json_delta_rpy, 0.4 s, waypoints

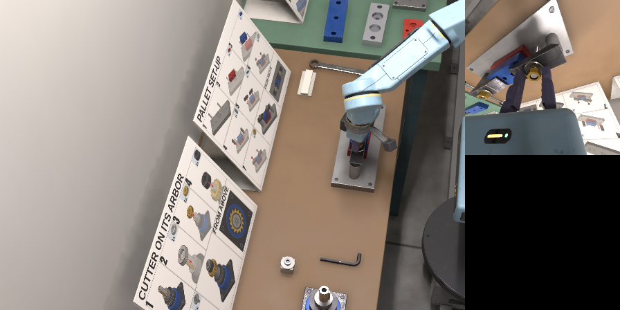R 464 229 114, 0 -1 -100, 32 95 0, 29. Base. Camera 419 1350 1617, 19 -56 -81, -97 -22 -7

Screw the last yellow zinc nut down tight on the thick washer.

{"arm": {"position": {"x": -12.0, "y": -1.5, "z": 0.2}, "rotation": {"roll": 0.1, "pitch": 0.0, "yaw": 49.1}}, "base": {"forward": 0.0, "left": 0.2, "turn_left": 0.0}}
